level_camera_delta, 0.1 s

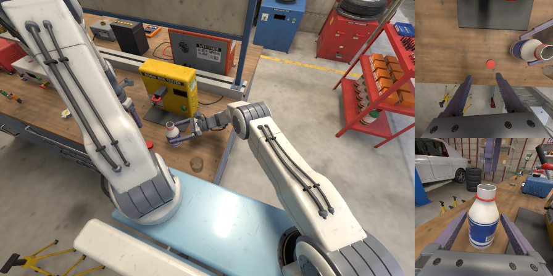R -166 629 445, -95 26 -15, -15 0 99, 80. L -318 543 436, 0 100 0, 97 0 -23, 56. Camera 707, 0 83 55, 100 0 0

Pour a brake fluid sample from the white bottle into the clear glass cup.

R484504497500500500501
